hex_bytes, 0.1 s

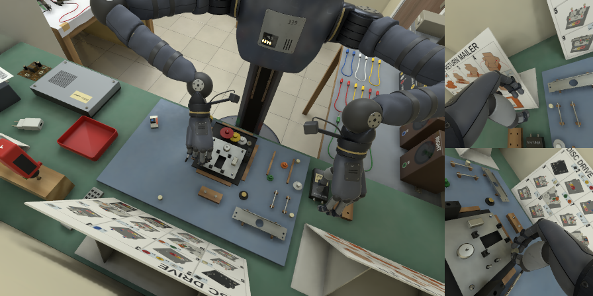R 8 651 375, -4 99 -13, 14 -13 -98, 4, tips 15 35 124, 24 54 125, 6 54 125, -10 43 56, -22 42 51. L 310 544 215, 1 100 0, 1 0 100, 34, tips 15 -22 124, 24 -71 126, 6 -72 126, -10 -40 66, -21 -39 59. Camera 708, 9 84 54, 99 -10 0

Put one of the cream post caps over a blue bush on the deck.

8077F881A800800800FFF800800800800800800800800800800800800800800800800800800800800800A5B800800800800800800800800800800800800800800800
